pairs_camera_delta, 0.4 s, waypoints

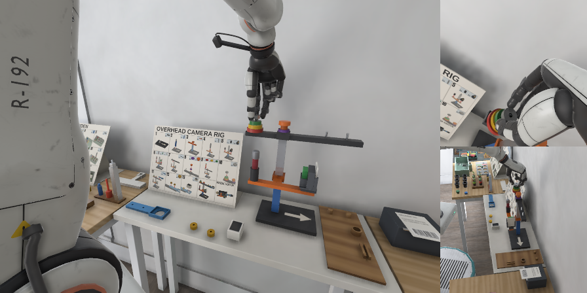R 121 -112 661, 0 95 32, 37 -30 88, 23, tips 32 42 176, 27 92 178, 0 82 177, -14 59 88, -31 57 80. Camera 481, 1 -95 -31

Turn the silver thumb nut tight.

position x=+0 y=+0 z=+0 rotation rx=-0.4 ry=+0.9 rz=-0.1 grip=+5 thumb thumb_x=-20 thumb_y=-2 thumb_z=+0 index index_x=+17 index_y=-10 index_z=+0 middle middle_x=+15 middle_y=+13 middle_z=+0 ring ring_x=+0 ring_y=+0 ring_z=+0 little little_x=+0 little_y=+0 little_z=+0
